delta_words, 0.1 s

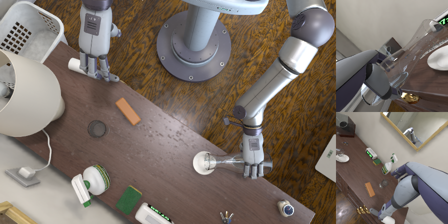R -145 620 234, 0 100 0, -29 0 -96, 106, tips 16 -12 136, 28 115 137, 5 116 138, -18 116 134. L 305 937 -77, 11 87 -48, -2 48 87, 66, tips 17 -10 136, 26 -93 138, 5 -92 138, -16 -95 134. Camera 1715, 1 99 13, 100 -1 0

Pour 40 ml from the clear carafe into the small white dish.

R right 0 L right 13 down 11 near 7 tipnear 1 ccw 1 tipright 3 close 15t501464494i499518499m500512498r500505500
